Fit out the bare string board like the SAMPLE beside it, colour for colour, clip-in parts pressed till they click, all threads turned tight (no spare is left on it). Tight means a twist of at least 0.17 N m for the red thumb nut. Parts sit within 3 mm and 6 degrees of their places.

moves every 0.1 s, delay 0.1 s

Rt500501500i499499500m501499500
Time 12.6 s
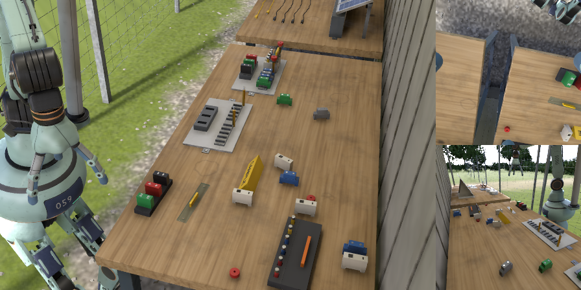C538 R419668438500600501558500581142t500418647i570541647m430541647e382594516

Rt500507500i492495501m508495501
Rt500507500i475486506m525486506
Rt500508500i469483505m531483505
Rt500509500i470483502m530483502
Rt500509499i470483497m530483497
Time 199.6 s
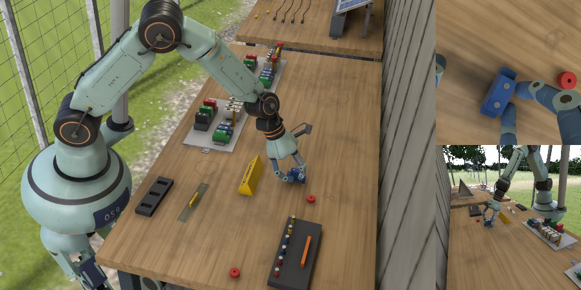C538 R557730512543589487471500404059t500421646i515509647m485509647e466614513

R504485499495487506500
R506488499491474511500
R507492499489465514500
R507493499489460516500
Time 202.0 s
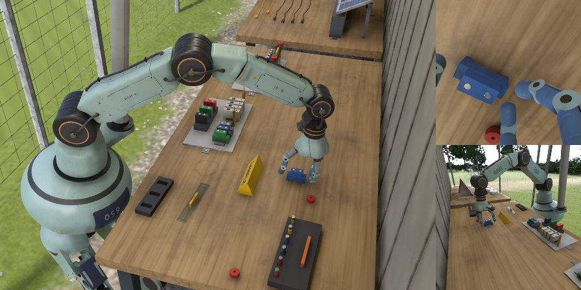C538 R566733512500600500596500471059t500422646i515509647m485509647e486637512

hold
hold
Rt500508501i495497500m504498500
Rt500517500
Rt500516500i495497500m505497500
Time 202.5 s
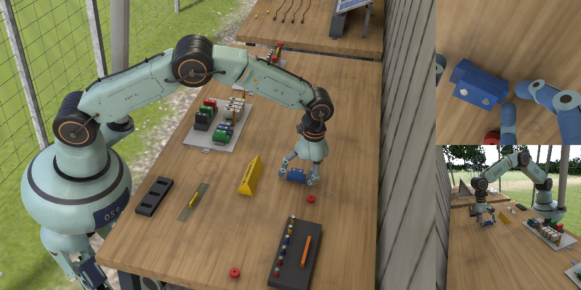C538 R566733512500600500596500471054t500426647i513508647m487508647e486638512

Rt500513500i495497500m505497500
Rt500505500i499499500m505497500
Rt500510500i494495496m506496496
Rt500519499i484489488m515490489
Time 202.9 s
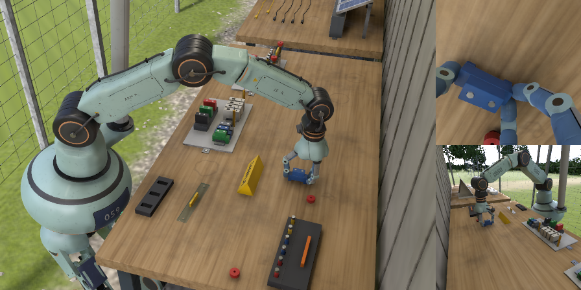C538 R566733512500600500596500471041t500438647i510507648m490506648e486638512

Rt500528497i476484480m522485481
Rt500529497i476484480m522484481
Ri478484482m520484483
Ri479483483
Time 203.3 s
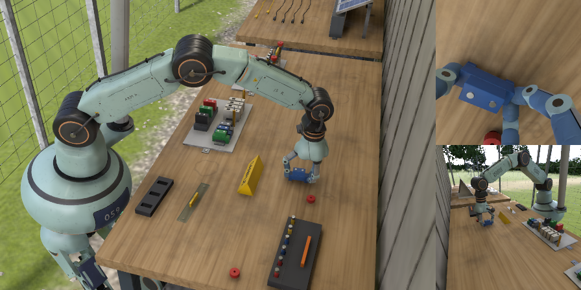C538 R566733512500600500596500471035t500441646i505506645m494507645e486638512

R500498500m519483483
R500495501
R498491505
R495487512
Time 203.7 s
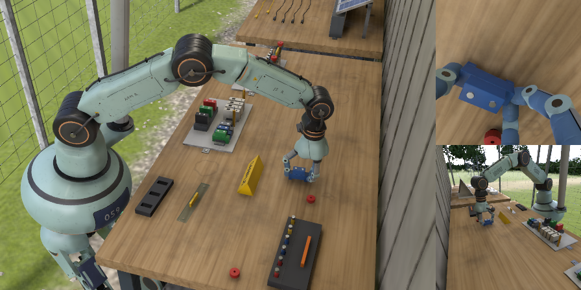C538 R566731513500600500596500471035t500440646i505506645m494506645e485637512

R488484528
R481484543500501501500
R476483552i481483483m519482483
R473484554500501500500
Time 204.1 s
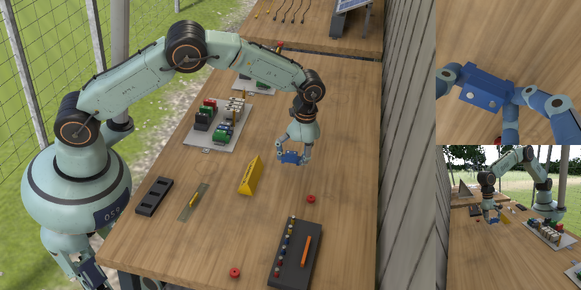C538 R559724529500600500596500471035t500440646i505506645m494506645e479628519

R469484552500502500500
R466484549
R463484547501501501500m518481483
R459485544501501501500
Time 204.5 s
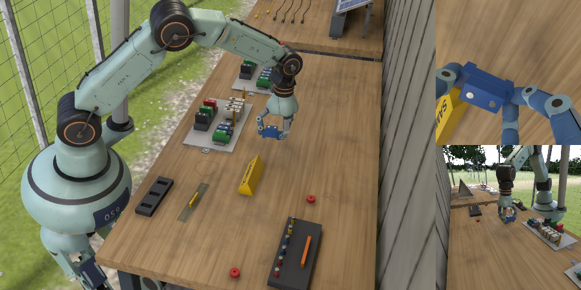C538 R545717552500600499595500469035t500440646i505506645m494506645e470618527

R455485540501502501500
R452486536
R450490535i482483484m518481484
R453497533500501501500
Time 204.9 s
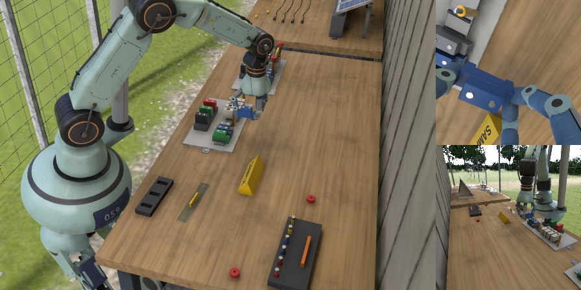C538 R525712568500600499594500467035t500440646i505506645m494506645e457608531

R466516523
R483534512
R495533504
R499522501501500501500
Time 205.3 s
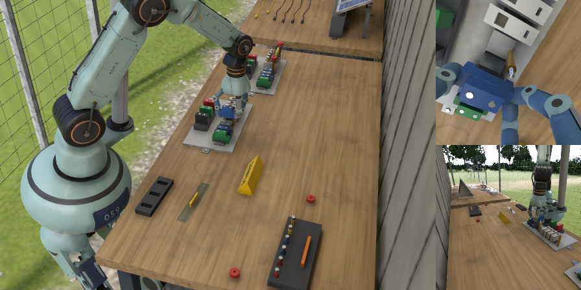C538 R515722575499600499594500466035t500440646i505506645m494506645e457609535

R499510500t500528497i483483485m517481484
hold
hold
hold
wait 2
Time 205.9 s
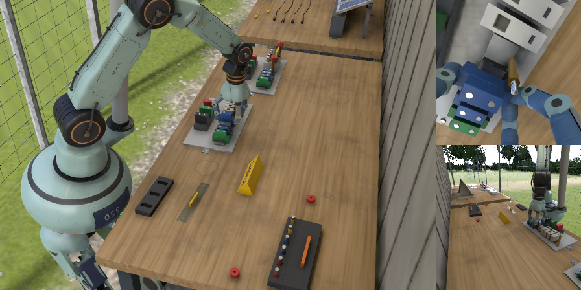C538 R515725575499600500594501466035t500439646i505505645m493505645e458610535

Ri484483486m516481485
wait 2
R501501500500499500500t500542492i475479475m525477474
R501503500t500544490i473477472m528476470
R500506500t500545490i473477472m528475470
R500507500t500542492
R500507500
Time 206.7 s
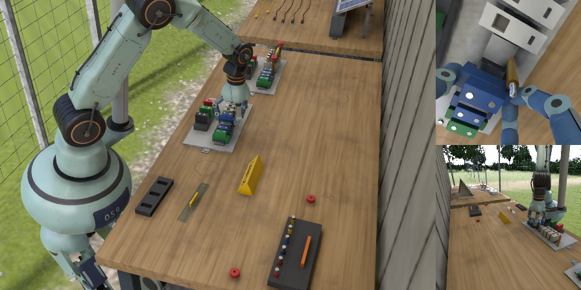C538 R515727575499600500594501467034t500440646i505505645m494506645e460611536

R500507500m527475470
R500507500
R500506500
R500505500
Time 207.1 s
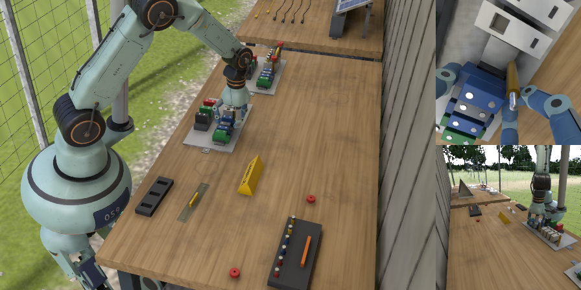C538 R515730575499600500594501467034t500440646i505505645m494505645e461612536

R500506500
R500507500
R500509500
R500511500i475477474m526475471
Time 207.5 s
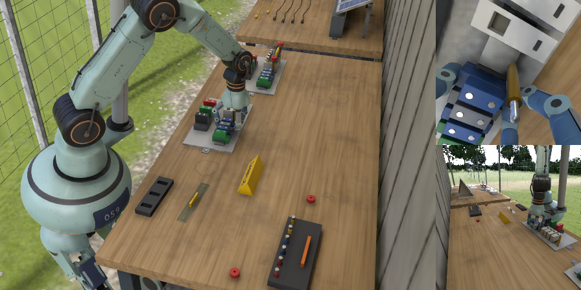C538 R515732575499600500594501467034t500440646i505505645m494505645e462613537

R500515500
R500516501i468480467m532480467
R499517501
hold
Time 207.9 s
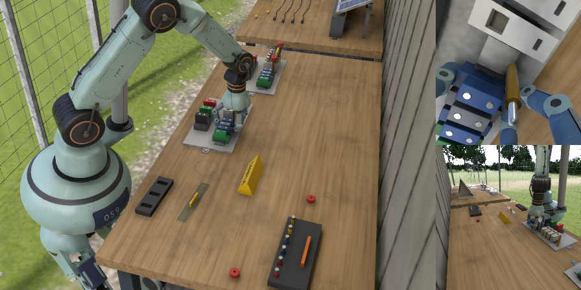C538 R515732575498600501594502467034t500439645i504505644m494505644e463613537

R500516501
R500512501m532480470
R500507501
R500504501m532480469
R500502501
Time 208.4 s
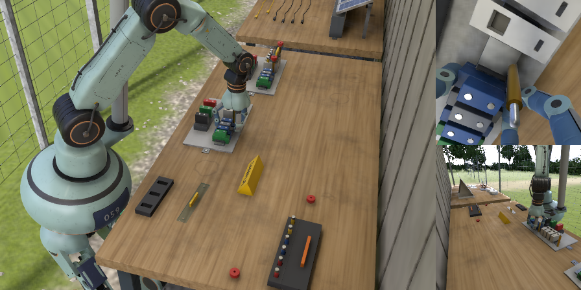C538 R515732575497600500594502467034t500440645i503506644m494506644e462613537

R501501501
Rm532479468
hold
hold
Rt500496501i501497498m500498499
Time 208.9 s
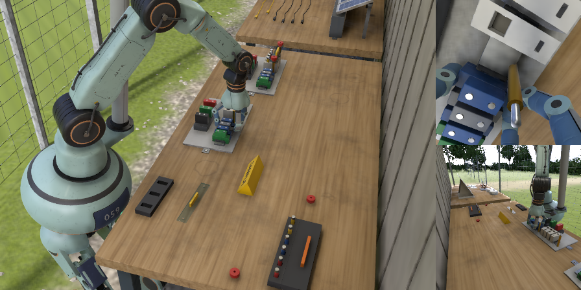C538 R515732575498600500594502467034t500440645i503506644m494506644e462613537

Rt500497503i512503503m491503503
Rt500500503
Rt500501503i511503502m491503502
Rt500498502i507502501m493502501
Rt500493500i502501500m498500500
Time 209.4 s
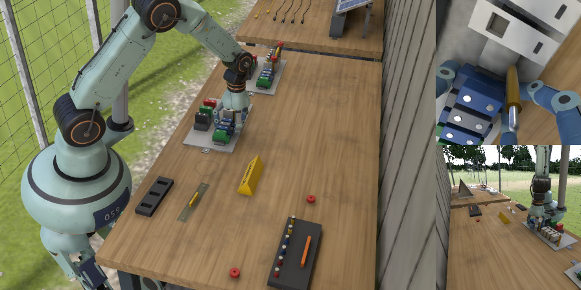C538 R515732576499600500594501467050t500437649i515508646m485509647e462613537

Rt500487498i499500500m501500500
Rt500487498
hold
Rt500494499
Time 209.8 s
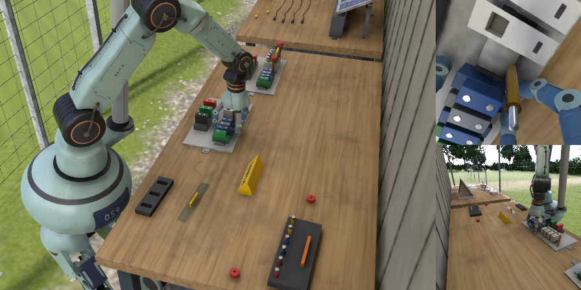C538 R515732575499600500594501467060t500422647i515509646m485509647e462613537

Rt500494499
Rt500494499
Rt500494498
R500499499t500490496
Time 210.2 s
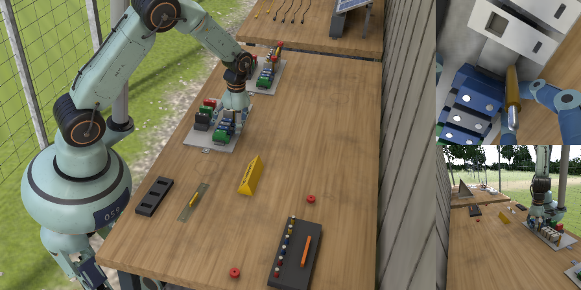C538 R515732575499600500594501467062t500418647i515509646m485509647e462613537

R500495499t500487494
R500487500t500485492
R499480500t500481488
R498478500t500479486
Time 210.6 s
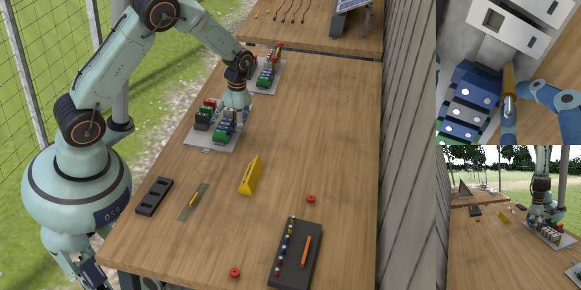C538 R516728575500600500594500467066t500413645i515509646m485509647e460611536

R498480501t500482488
R497488501
Rt500488493
R496498501t500494497
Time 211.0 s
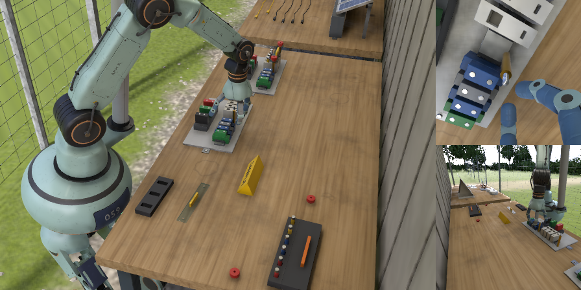C538 R517723575501600500594499467067t500411643i515509646m485509647e458609535

Rt500499500
R497498500t500507502i505503500m495502500
R500495494t500518502
R504491484t500518501m496502500
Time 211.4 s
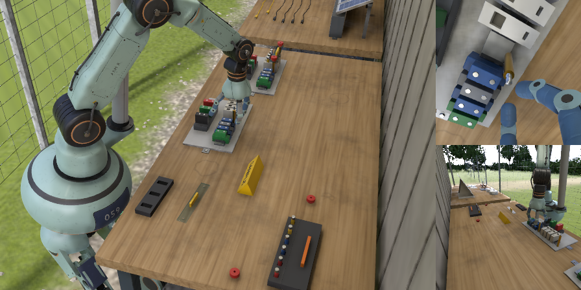C538 R516722575500600500594500467066t500416646i517510646m483510647e457609534

R510490467t500523500
R515492452t500520500
R518495444t500519500
R519496441t500514500
